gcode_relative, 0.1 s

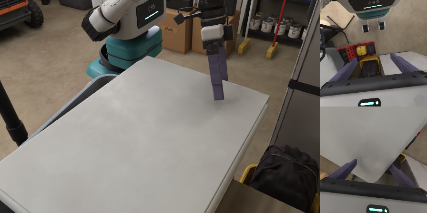R 629 -364 1034, 32 -18 -93, -27 93 -27, 128. L 372 -33 1155, 0 0 -100, 0 100 0, 128. Camera 832 -960 1478, -43 63 -64, 84 55 -3

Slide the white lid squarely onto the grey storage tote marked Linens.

T1 G91 G1 X-10.5 Y-7.9 Z0.2 A-0.3 B0.2 C1.0 S128.0
